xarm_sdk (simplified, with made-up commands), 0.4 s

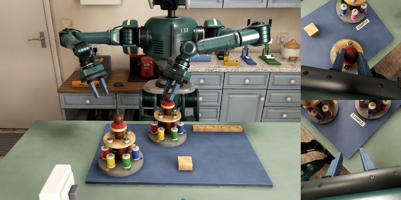R 384 -316 189, 27 39 -88, 82 -57 0, 43. L 445 -26 206, 32 -38 -87, -77 -64 0, 30. Base. Camera 1435 -65 643, -91 -3 -42, -3 100 -1
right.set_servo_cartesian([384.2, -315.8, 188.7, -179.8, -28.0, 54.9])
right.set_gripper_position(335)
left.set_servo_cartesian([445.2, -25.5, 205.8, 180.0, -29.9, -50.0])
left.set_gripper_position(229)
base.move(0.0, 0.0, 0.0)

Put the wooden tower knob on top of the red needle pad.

right.set_servo_cartesian([384.2, -315.7, 188.7, -179.8, -28.0, 54.9])
left.set_servo_cartesian([445.2, -25.6, 203.8, 180.1, -29.9, -50.1])
left.set_gripper_position(329)
base.move(-0.1, -0.1, 0.0)
